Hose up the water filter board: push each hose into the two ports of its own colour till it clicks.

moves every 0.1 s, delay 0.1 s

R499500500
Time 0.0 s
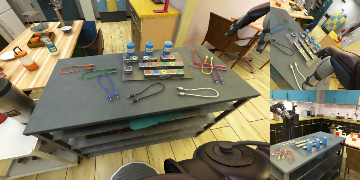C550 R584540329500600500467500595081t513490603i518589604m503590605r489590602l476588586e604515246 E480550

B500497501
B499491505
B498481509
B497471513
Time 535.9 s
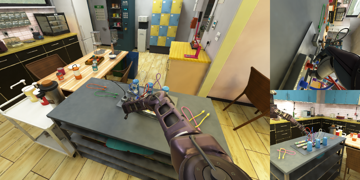C538 R502655398563566542442504581015t512520604i512559605m505536561r492535554l482533547e530581329 E463538

R481464470497496505500l501500501
R484459473496495506500m500500501l500500501
R487456479496495506500r500499501l500500502e521470503
R491459485496496505500
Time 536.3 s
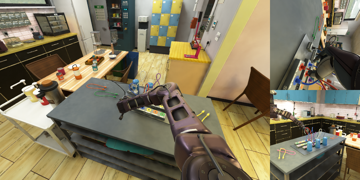C538 R494641387556571543437503578016t513520604i512559605m505537562r492535555l482533548e538572331 E463538

R495468491497497503500
R497481495498499502500
hold
hold
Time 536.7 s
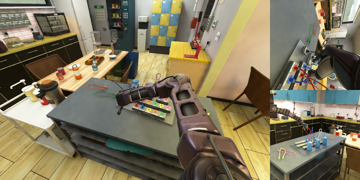C538 R491628383550576542434502575016t513520604i512559605m505536562r492534555l482533550e544563331 E463538

hold
hold
hold
B503502499
B508505498
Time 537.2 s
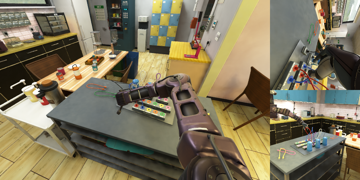C538 R491628383550576542434502575016t513520604i512559605m505536562r492534555l482533550e543563332 E463538

B513508496
B518512495
B523515493
B528518492
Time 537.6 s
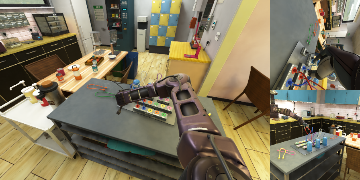C538 R491628383550576542434502575016t513520604i512559605m505536562r492534555l482533550e543563332 E463538

B533521491
B538524489
B542527488
B545529487
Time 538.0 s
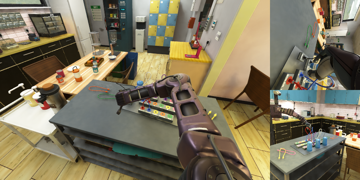C538 R491628383550576542434502575016t513520604i512559605m505536562r492534555l482533550e543563332 E463538

B548531486
B553533485
B554534485
B557536484
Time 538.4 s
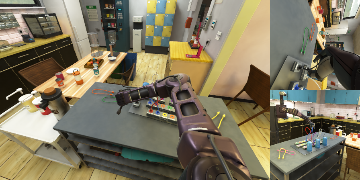C538 R491628383550576542434502575016t513520604i512559605m505536562r492534555l482533550e543563332 E463538

B559538483
B560538482
B561538482
B561538482
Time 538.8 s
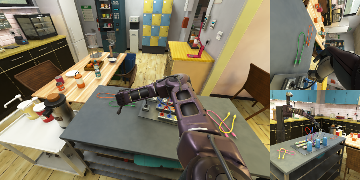C538 R491628383550576542434502575016t513520604i512559605m505536562r492534555l482533550e541563333 E463538

B562539483
B562539483
B560538483
B558537483
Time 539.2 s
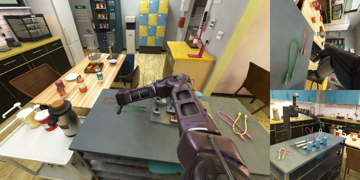C538 R491628383550576542434502575016t513520604i512559605m505536562r492534555l482533550e543563332 E463538

B557536483
B554534484
B551533485
B548531487
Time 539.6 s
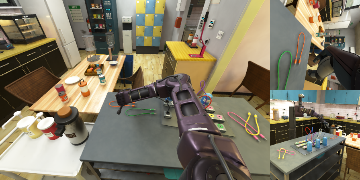C538 R491628383550576542434502575016t513520604i512559605m505536562r492534555l482533550e544563331 E463538

B544528488
B540525488
B537523489
B532521491
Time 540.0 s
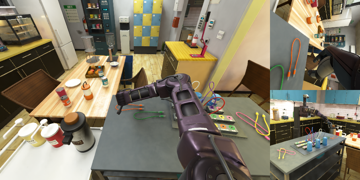C538 R492628383550576542434502575016t513520604i512559605m505536562r492534555l482533550e544563331 E463538

B527518492
B522514494
B517511495
B511507497
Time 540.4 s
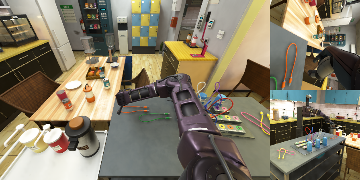C538 R492628383550576542434502575016t513520604i512559605m505536562r492534555l482533550e545563331 E463538

B506504498
hold
hold
hold
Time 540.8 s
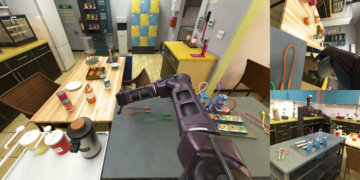C538 R492628383550576542434502575016t513520604i512559605m505536562r492534555l482533550e544563331 E463538

hold
hold
R499501499
R500506499e501507500
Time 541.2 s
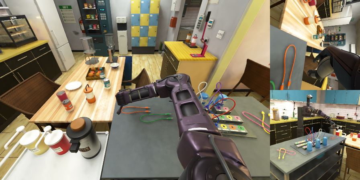C538 R491628383550576542434502575016t513520604i512559605m505536562r492534555l482533550e544563331 E463538

R500514498e501516500
R500521498e501523500
R500526499e500526500
R500529499e499528500
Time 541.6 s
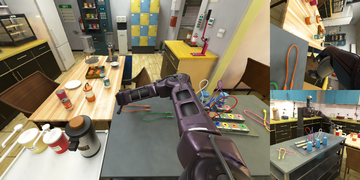C538 R491628383550576542434502575016t513520604i512559605m505536562r492534555l482533550e544563331 E463538

R499527499e499526500
R499522499e500523500
R500520498e501522500
R500516498e502520500
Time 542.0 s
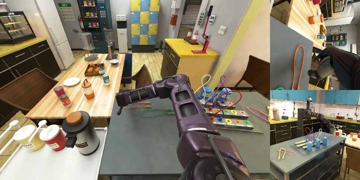C538 R491629383550576542434502575016t513520604i512559605m505536562r492534555l482533550e543564331 E463538

R500509498e502512500
R500502499e501504500
hold
hold
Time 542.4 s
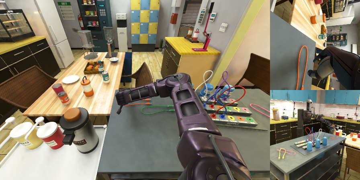C538 R491627383550576542434502575016t513520604i512559605m505536562r492534555l482533550e544562331 E463538

hold
R501500500500501500500
R507499504500505500500
R516497510501509500500
R528497518501514500500
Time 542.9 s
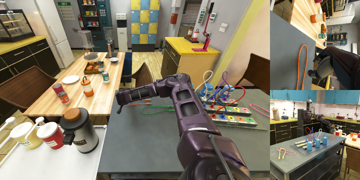C538 R492627384551576540436502577016t513520604i512559605m505536562r492534555l482533550e544563331 E463538

R538498525501517500500
R544498529501518500500
R545499529500517500500e505500499
R542503526501517500500
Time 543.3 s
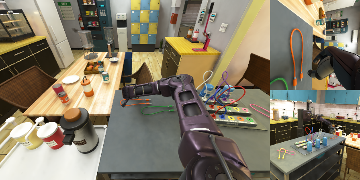C538 R508627393559576528455501590016t513520604i512559605m505536562r492534555l482533550e547564331 E463538

R535506523501518500500
R525511517501519500500
R515515511501519499500
R508520506501517499500
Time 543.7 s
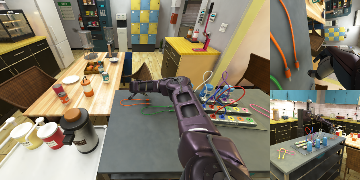C538 R523630403564576512481501598016t513520604i512559605m505536562r492534555l482533550e543567331 E463538

R504522503501513500500
R502520501501507500500
R500514499
R500507498
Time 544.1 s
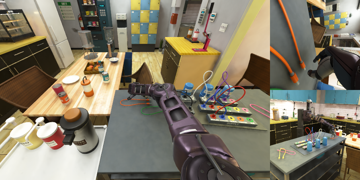C538 R526639405565576500500500600016t513520604i512559605m505536562r492534555l482533550e532575331 E463538

hold
hold
hold
R500502498504501501500t500503500i500496500
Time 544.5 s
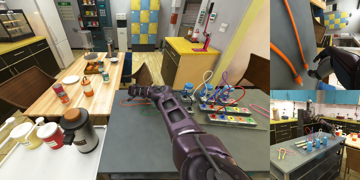C538 R526641405565576500500500600016t513520604i512559605m505536562r492534555l482533550e531576330 E463538

R500506498508502502500t500509498i501490498m500500498r500500498l500500499
R501510497510502502500t500504499i501495499m500500499r500501500
R500512497509501502500t500499500i500502500m500500501r500500501l501500500
R500511497506501501500t500496501m500500501r500500501l500500501
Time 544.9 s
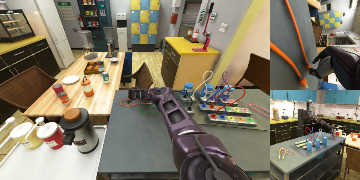C538 R526644404564577507502489599007t513525603i513553604m505536561r492534555l482533549e532578330 E463538

R500508498
R500504499
R500502499
Rt502498501
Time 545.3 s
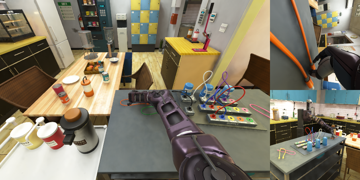C538 R526647405563577509503486599012t511523604i513557605m505536562r492534556l482533550e532581330 E463538

hold
Rt503503501i500496500
Rt502503501
Rt502504500i500496500
Rt502505500i500496500
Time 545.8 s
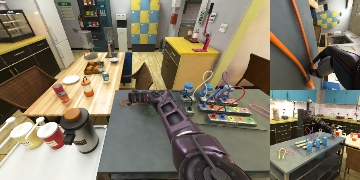C538 R526647405563577509503486599009t510524605i513554605m505536562r492534556l482533550e531581330 E463538

Rt502505500i500496500
Rt503505500i500495500
Rt503505500i500498500
Rt503507498i501493498l501500499
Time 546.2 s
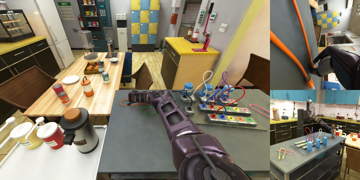C538 R526647405563577509503486599004t510528605i513552606m505536562r492534556l482533550e531581330 E463538

Rt504514495i502487495m500500498r500500498l501500498
Rt505519492i504481491m500500497
Rr500500497l501500498
Rt504519493i502481492m500500497l500500498
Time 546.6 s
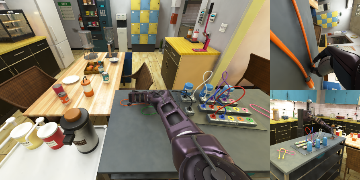C538 R527647405564577509503485599001t510530604i517550605m505536560r492534554l482533549e531581329 E463538

R498502498m500500497r500500498
R498500498t507516494r500500498l500500498
R498496498t511515494i495483492m500500497r500500498
R499489498e506489503
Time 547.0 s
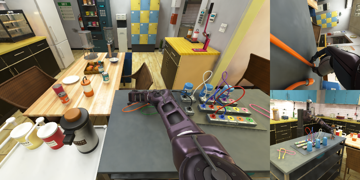C538 R526646404563577509503485599000t506534602i521548605m505536557r492534551l482533546e532580330 E463538

R500483499t513511496i495484493m500500497r500500498l500500498e506486504
R500487498t513510498i500491497r500500498
Rt508510497i501494498m500501498r500500498
Rt501511497r500501498l500501499
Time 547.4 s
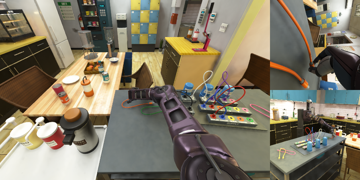C538 R526642404563577509503486599003t517528605i513550605m506537554r492533549l482533544e534576331 E463538

Rt498510497
Rt497509497i501492497l500501499
hold
Ri501490497r499501499l500501499
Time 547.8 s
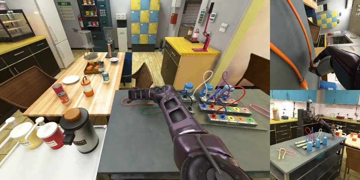C538 R526642404563577509503486599003t514529604i513551605m506537553r492534548l482534543e534576330 E463538

Rt500510497i502490497
hold
Rr500501500
Rt500510497i501489497
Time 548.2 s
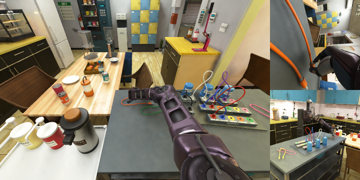C538 R526642404563577509503486599003t513529604i514551605m506537553r491535547l482535543e534576330 E463538

R499489498
R497476496
R496462494500498500500
R495452492500494500500
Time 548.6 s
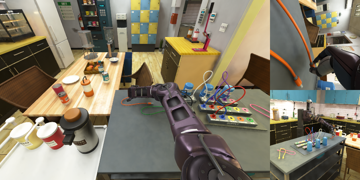C538 R525635403563577509503486599003t512529604i513551606m506537553r492536547l482535543e536573331 E463538

R496456492500494506500t501512496i502488495
R498467493499496513500t501514495i502486494
R500475495498497518500t502516494i503484493e532483493
R500478496498497519500t501513496i502488496e531486491
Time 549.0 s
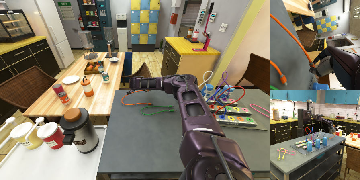C538 R524619401552584513497486599002t511529604i513550605m506537553r492536547l482535543e549563330 E463538

R500479496499497519500t502511497i502490497e529489491
R499479496499497519500t502510497
R499479496498497519500
R500479496498497518500
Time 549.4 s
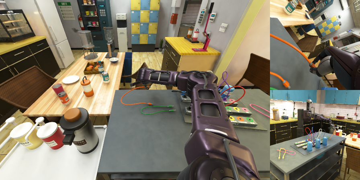C538 R522610400523596513496487599003t510529604i514550605m506537553r492536547l482535543e563557325 E463538

R500479496498497518500
R500479496497497519500
R500480497497497519500
R500481497497497519500
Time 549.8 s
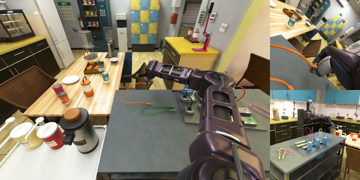C538 R522603399499599511495489599003t510529604i514550605m506537553r492536547l482535543e569556322 E463538

R500481496497497519500
R499480496497497518500
R499480496497497518500
R499481496496497519500
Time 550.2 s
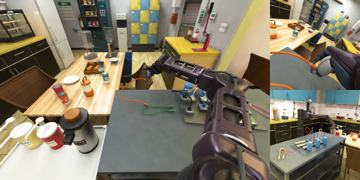C538 R521595398472596506493492599002t510529604i514550605m506537553r492536547l482535543e575556318 E463538

R499481497496497519500
R499482497496497518500
R499482496495497518500
R498482495495497518500
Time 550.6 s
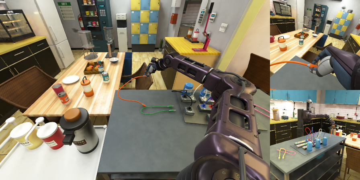C538 R520587396447585499491495599000t511532603i514546604m506537553r492536547l482535543e579556315 E463538

R497482495495497518500t502505498
R497482495495497518500t501495502i498505502m500500502r500499502l500499502
R491483489496496515500t501499502i499501502m500499509r500498508l501498507
R482485479497494510500r500498508
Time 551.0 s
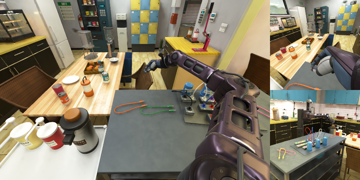C538 R518578394427568491487499599000t512533603i514545604m506537554r492535548l482535544e580557314 E463538

R473490468499492505500t500503500i500496500
R466495461499492502500
R470498465500493500500t501510496i502490496m500500499r500500499
R482499480t503518492i504482491m500500497r500500497l500500498
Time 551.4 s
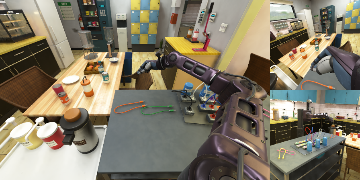C538 R505575380425563481476500597000t512534604i514543605m506536562r492534555l482533550e584557311 E463538

Rt502517493i503483492
Rt501507498i501493498m500500497l501500498
Rt501502499i500498499m500500497r500500498l500500499
R499502499501500497500t502499500i500501500m500500499l500500499
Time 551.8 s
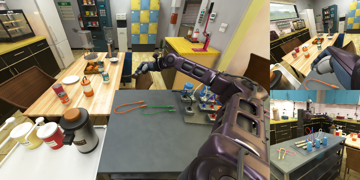C538 R504575378425563481475500597000t511535604i514543605m506536558r492533552l483533548e584557311 E463538

R500506501502500493500t501492500i500507500m500500502r500500501l500500501
R500512504503500488500t501486501i499515501m500500505r500501503
R501518506504501484500t501485500i499515500l500499502
R502522507505501482500t500490500i499511500m500500502r500500502l500500501
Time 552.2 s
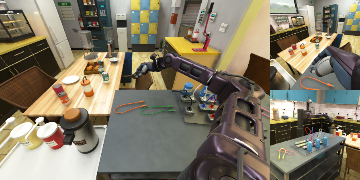C538 R505579380433572483475500597006t512526604i514552606m506536561r492534553l482533548e582557312 E463538

R502525508505501481500m500500501l500500502
R502528509505501482500r500500501
R503531511505501482500r500500501
R504535512505500481500i499499500
